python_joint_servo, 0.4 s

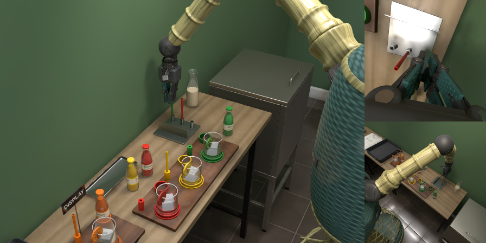R joints 136 43 -11 94 -37 -36 -74, 659 -654 979, 1 0 -100, 91 -42 1, 6. Torso joints 792. Base. Camera 463 911 1946, 8 -82 -57, -100 -9 0
arm.servo_j([2.372, 0.759, -0.185, 1.636, -0.649, -0.621, -1.293])
arm.gripper.move(0.006)
torso.move(0.792)
base.move(0.000, 0.000, 0.000)

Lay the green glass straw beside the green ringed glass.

arm.servo_j([2.513, 0.701, -0.237, 1.730, -0.634, -0.665, -1.263])
arm.gripper.move(0.000)
